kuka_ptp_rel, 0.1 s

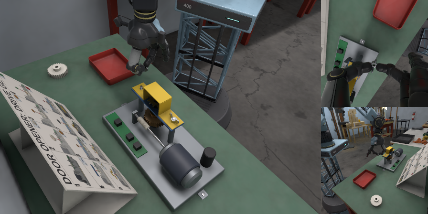R joints 43 32 51 118 -35 46 -148, 617 -21 153, 0 1 -100, -100 5 0, 8, tips 0 -18 158, 30 99 175, 0 14 160, -30 94 176. Torso joints 497. Camera 1167 286 676, -61 -26 -75, -46 89 7

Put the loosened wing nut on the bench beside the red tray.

PTP_REL {A1 0.58, A2 -0.56, A3 -1.20, A4 2.56, A5 -0.45, A6 -2.91, A7 2.27}
GRIP(0.0)
